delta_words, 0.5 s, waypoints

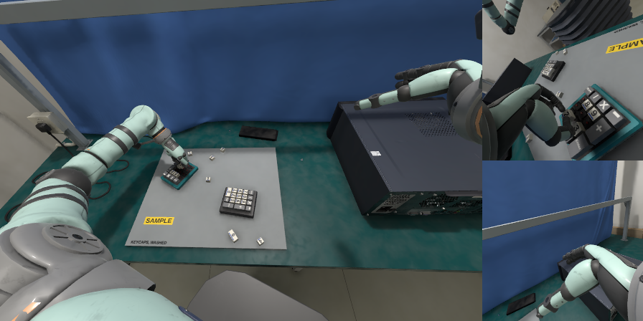R 199 154 245, -45 56 70, 83 -4 56, 81, tips 13 -10 103, 18 89 104, 3 90 105. L -259 534 424, 0 100 0, -87 0 49, 5, tips 15 -26 91, 15 -50 92, 6 -37 54. Base. Camera 594, -5 77 63, 100 6 0

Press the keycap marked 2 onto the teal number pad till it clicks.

R right 0i500500500m500500500 L right 1 down 13 tipaway 1 tipleft 2 close 5t501495498i500504499m500500500 B500500500
